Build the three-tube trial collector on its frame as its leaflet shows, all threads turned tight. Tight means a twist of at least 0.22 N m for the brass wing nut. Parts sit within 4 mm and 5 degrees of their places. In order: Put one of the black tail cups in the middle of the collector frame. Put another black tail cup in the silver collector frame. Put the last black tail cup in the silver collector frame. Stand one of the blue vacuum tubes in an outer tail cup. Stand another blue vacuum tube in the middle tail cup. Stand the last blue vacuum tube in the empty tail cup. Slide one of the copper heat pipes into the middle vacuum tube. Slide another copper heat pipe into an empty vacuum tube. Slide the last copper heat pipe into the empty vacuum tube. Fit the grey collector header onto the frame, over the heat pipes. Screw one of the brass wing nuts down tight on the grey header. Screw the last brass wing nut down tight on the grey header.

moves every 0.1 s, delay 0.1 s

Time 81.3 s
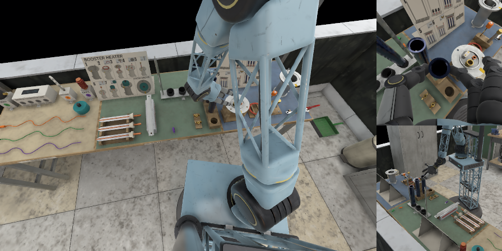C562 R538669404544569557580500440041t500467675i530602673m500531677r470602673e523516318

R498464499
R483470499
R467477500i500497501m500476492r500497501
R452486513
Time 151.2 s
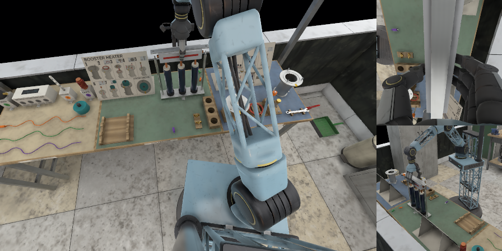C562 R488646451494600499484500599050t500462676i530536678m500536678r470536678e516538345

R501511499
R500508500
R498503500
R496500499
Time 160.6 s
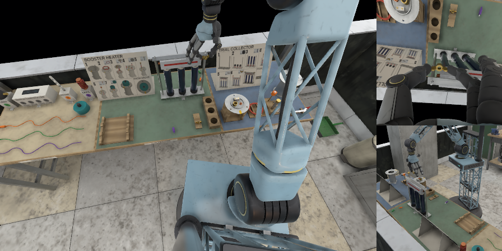C562 R523634443500600500403500478036t500469675i530597676m500528677r470594676e547526340

R501498545
R500507532
R500507516
hold
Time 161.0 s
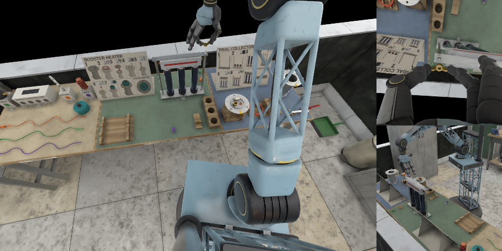C562 R524633459500600499403500477036t500469675i530597676m500528677r470594676e546535350

hold
hold
hold
hold
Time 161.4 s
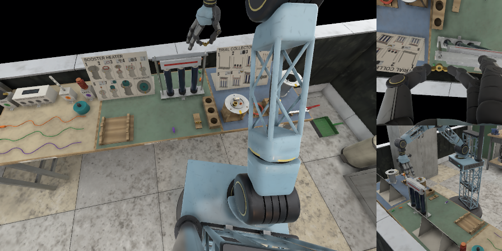C562 R524634460500600500403500478036t500469675i530597676m500528677r470594676e546535350

R501504494
R501508489
R501512490499500500500
R501514495
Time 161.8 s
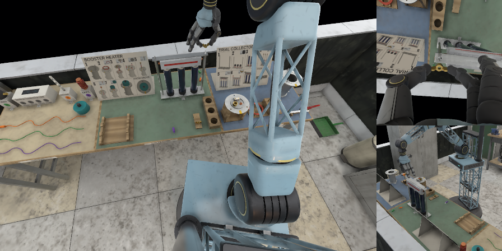C562 R524636457500600500403500478036t500469675i530597676m500528677r470594676e547534349

R501515499
R501511499
R500506499
hold
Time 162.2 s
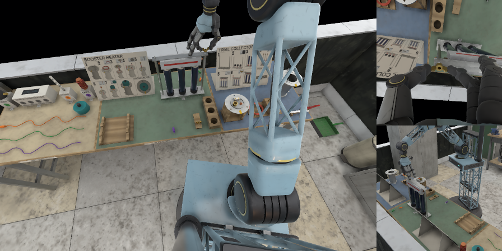C562 R524641456500600499403500478035t500470675i530597676m500528677r470594676e547535350

hold
hold
R500503500
R500506500
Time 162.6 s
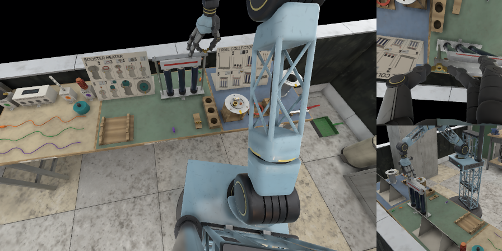C562 R524642456500600499403500478035t500469675i530597676m500528677r470594676e547535350

R500507500
R499506501500501500500
R499504501500508500500
R499504501500516500500
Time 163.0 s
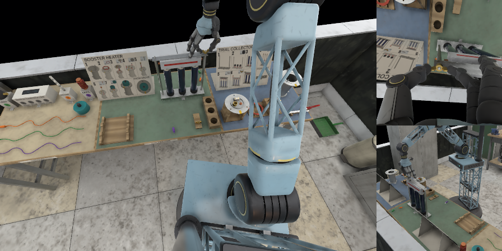C562 R524643456501600499402500479035t500469675i530597676m500528677r470594676e546535351

R499503501500519500500
R499503501500520500500
R499504501500520500500
R499503501500519500500t500509498m500487497
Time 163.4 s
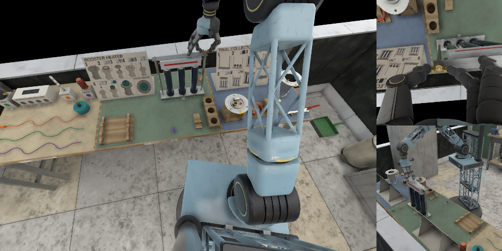C562 R524643456500600499400500507035t500469675i530597676m500528677r470594676e544535350

R499503501500512500500t500503499m500496499
Rt500499500m500501500
hold
Rm500501500
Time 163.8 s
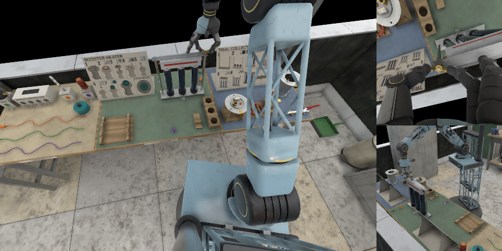C562 R524644456500600499402500521038t500467676i530597676m500529677r470594676e543535350

Rt500499500m500501500
R498500499500501500500m500502500
R492498492500504500500
R485497486500506500500m500501500
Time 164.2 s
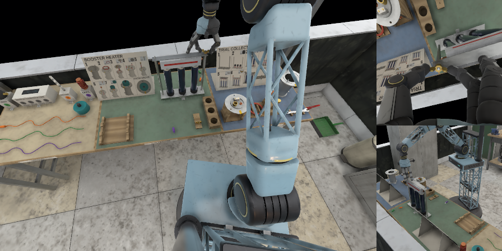C562 R524644456500600499402500522041t500465676i530597676m500530677r470594676e542535349

R478496489500508500500
R475498499500508500500i500503498r500504498
R478501509500508500500i500515491m500501500r500515492
R483501514500508500500i500517490r500520489
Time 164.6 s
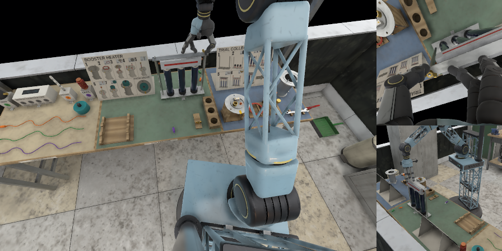C562 R515643454500600499405500533042t500466676i530598675m500531677r470596676e538535349

R489499518500508500500i500516490m500502500r500520488
R495501522500508500500t500499500i500514489r500517488
R503501523500508500500i500510492
R511501520500508500500
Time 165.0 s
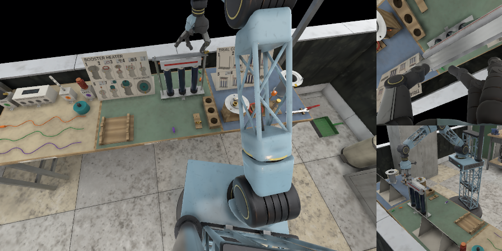C562 R511643462500600499410500544044t500465676i530618663m500532677r470619662e535542355

R518500515501508500500
R523500508501508500500i500501499
R523500499500507500500m500500501
R521500492500508500500t500499501
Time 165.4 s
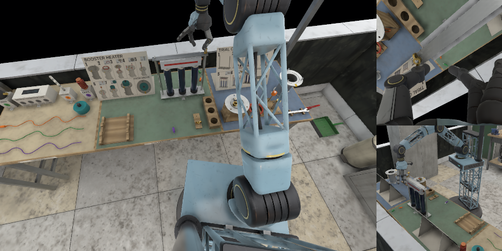C562 R518643467500600499416500555043t500466675i530623659m500533677r470623659e537544357

R515500486500508500500
R508500482500508500500t500498501
R500500481500508500500e495486485
R492500483500508500500
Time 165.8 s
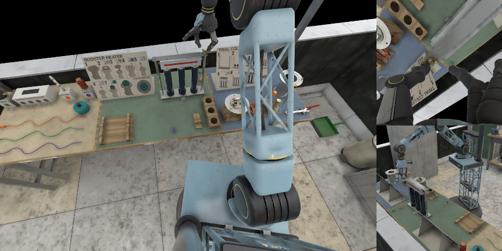C562 R523644461500600499423500564043t500466676i530623658m500533678r470623659e538538352

R485499489500508500500t500498500
R481499495500508500500
R480500504500508500500
R482500511500508500500
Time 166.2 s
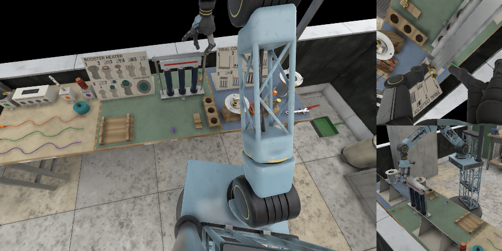C562 R517643457500600500431500573046t500463676i530623658m500533678r470623659e534537350

R488500518500508500500
R495501521500508500500t500503500
R504501522500508500500t500504499
R511501520500508500500
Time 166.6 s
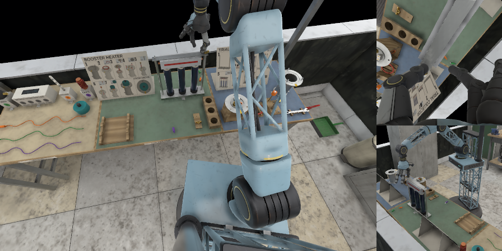C562 R513643465500600499441500580047t500462676i530623658m500533678r470623659e531544356

R519500514500508500500t500504499
R523500508500508500500t500503500
R524500499501507500500t500502500
R521500491501507500500
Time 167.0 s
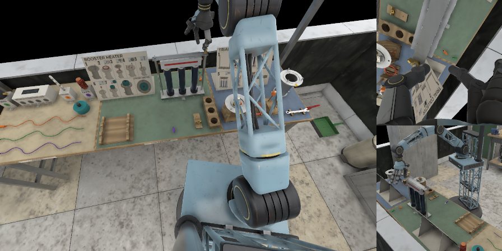C562 R521643470500600499451501587042t500468675i530623658m500533678r470623659e534546358

R516499484500508500500t500499500
R509499481500508500500t500497501
R500500481500508500500
R492500482500508500500t500495501
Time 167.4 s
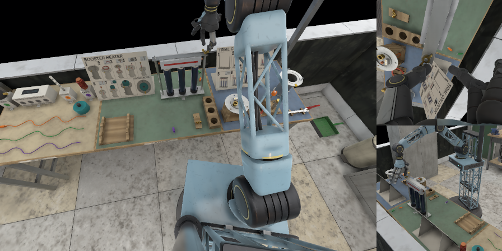C562 R526643464499600500461500592040t500469675i530623658m500533678r470623659e535540353

R486500487500508500500
R481500494500508500500t500496501
R480500503500508500500t500497500
R482500511500508500500
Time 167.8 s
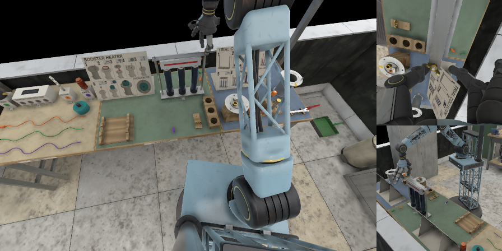C562 R521643460499600500473500596045t500464676i530623658m500533678r470623659e531538351

R488501517500508500500
R495501520500508500500t500502499
R505500521500508500500t500504499
R513500519500508500500
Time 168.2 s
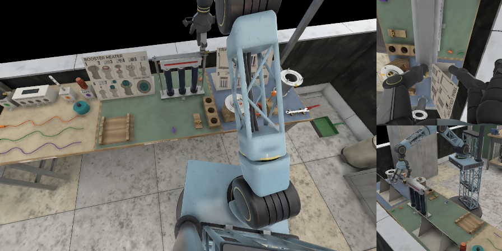C562 R517644466499600499484500599048t500461676i530623658m500533678r470623659e529545357

R520500513500508500500t500505499
R523500506500508500500t500505500
R523500497500508500500t500505500
R521501490500507500500t500503500
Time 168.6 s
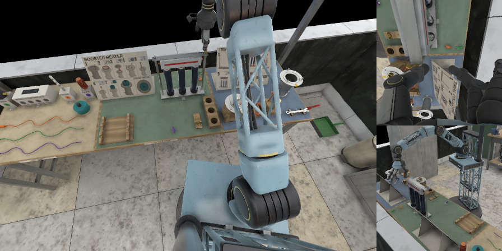C562 R525643471499600499497501600043t500466676i530623658m500533678r470623659e532547359

R516500483501507500500
R509500480501508500500t500499500
R500499479500508500500t500497501
R492500481500507500500t500496501
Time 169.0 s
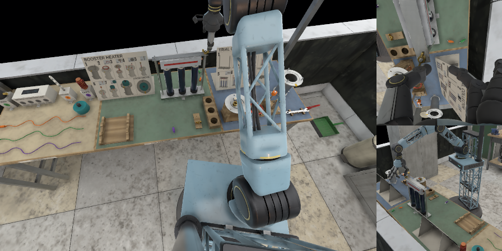C562 R530644464499600500508500600039t500470675i530623658m500533678r470623659e533540353

R486500486500507500500t500495501e487492490
R482499493500508500500t500495501e485498495
R480501502499508500500t500495501e487505502
R483501509500508500500t500496500e490509507
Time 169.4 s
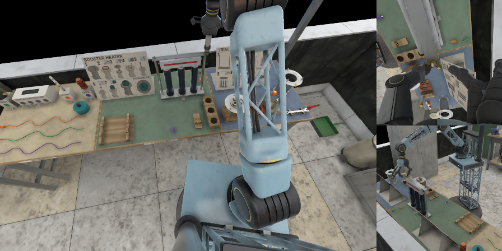C562 R525643460499600500520500598043t500466676i530623658m500533678r470623659e528538350

R489501516500508500500e493514511
R495500519500509500500e497517514
R504500520500509500500t500502500
R512500518500508500500t500504500
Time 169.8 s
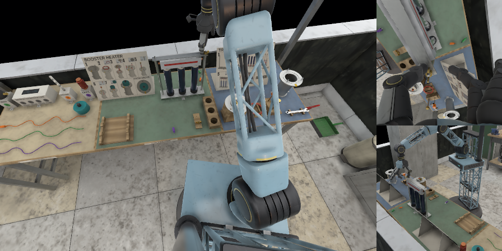C562 R522644466499600500532501595048t500461676i530623658m500533678r470623659e527545355

R519500512500508500500t500505499
R523500506501508500500t500506499
R523500496501508500500
R521500489500508500500t500505499
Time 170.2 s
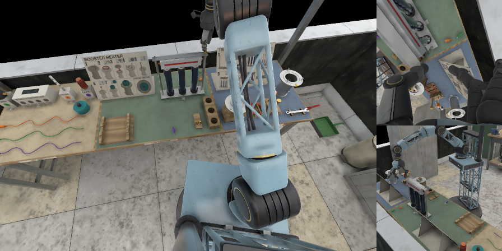C562 R529644470499600500543500590045t500464676i530623658m500533678r470623659e530546357

R515500483500508500500
R509500479500507500500
R500500477500507500500
R492500479500507500500t500498501
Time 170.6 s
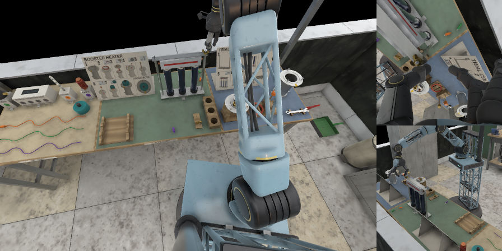C562 R535644463499600500553500585040t500469675i530623658m500533678r470623659e530539352

R485500486500508499500t500496501
R483500491500507499500t500495502
R487500496500504500500t500494502
Rt500494501
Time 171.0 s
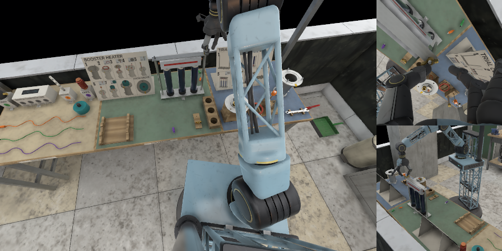C562 R529644457499600501562500579041t500468675i530623658m500533678r470623659e527537348

R498500501
Rt500496500
R498500501500501500500
R494500505500504500500t500498500
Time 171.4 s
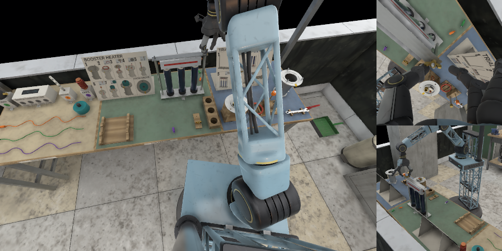C562 R529644458499600500562500578045t500464676i530623658m500533678r470623659e526537348

R490500509500506500500t500499500
R490500507500505500500
Rt500501500
R499499501t500502500
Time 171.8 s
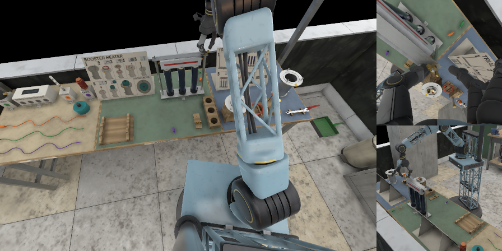C562 R526644460499600500567500574047t500462676i530623658m500533678r470623659e525539350

R500499501500500500500t500503500
Rt500504500
Rt500501500i500502499m500497500r500502498
R500500500m500494500
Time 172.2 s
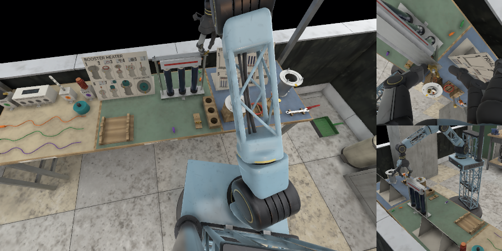C562 R526644460499600500567500574046t500462677i530624658m500532678r470623658e525539350

R499500498m500491499
R498500497t500501499m500489499
R498500496t500502499m500496499
R499500496500502500500t500508498i500500499m500493498r500498502
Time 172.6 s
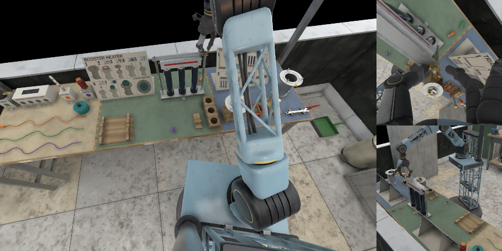C562 R525644459499600500567500574036t500463676i530623659m500522678r470625657e524538349

R500500496500504500500t500515496i500497502m500485494r500493506
R499500496500507500500t500502500i500502498m500498501r500501500
R499500496500509500500t500502501m500500502
R499500497500513500500t500499501m500503502r500503497
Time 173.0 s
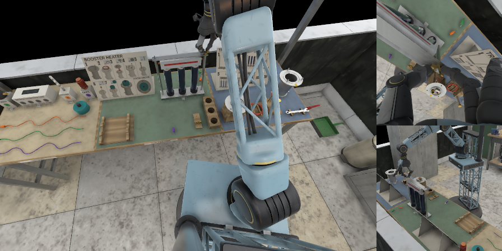C562 R525644457499600501574500568023t500470675i530619662m500517677r470623658e523537347

R500500498500517500500t500510498i500502498m500487495r500496503
R500500499500522500500t500518494i500497502m500475488r500493506
R500500499500527500500t500519494i500493505m500473487r500492506
R499500499500531499500t500516495i500493505m500477490r500492506
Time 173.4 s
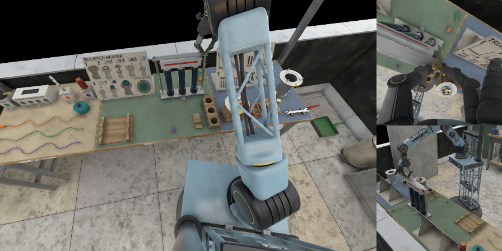C562 R525644456499600501591501541015t500476674i530614666m500514676r470618662e520537347

R498499500500533500500i500496503m500476489r500492506e484505499
R497500500500534500500t500511496i500499501m500477489r500492505
R497500501500534500500t500512496m500475488r500492505
R497500501500534500500i500501499m500476489r500492505
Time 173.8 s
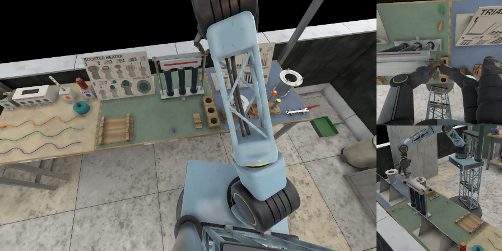C562 R525644456500600501600500494010t500479673i530608670m500513676r470608669e514539346

R497500502500534500500r500492505
R497500502500534500500t500511496m500477490r500492505
R498500502500535500500t500510497i500497502m500478490r500491504
R498500502500535500500t500509497i500496503
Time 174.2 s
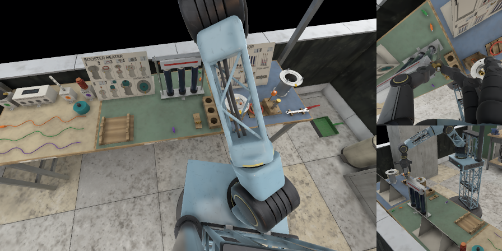C562 R525644456501600501585500447011t500479674i530608670m500514676r470599674e509542346

R498500502500535501500t500508497m500479491r500495502
R498501502501535500500i500499500m500480491
R498501502501534500500t500507498i500503498m500481492
R499500503500522500500
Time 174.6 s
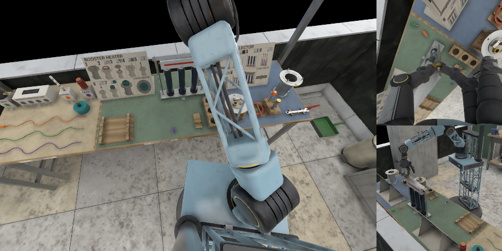C562 R525644456501600501551500414012t500479674i530603674m500514677r470595676e505544346

R499501503500510501500t500507498m500481492
Rt500506498m500481492
R499501502t500505498m500482492
Rt500504499i500501499m500486495
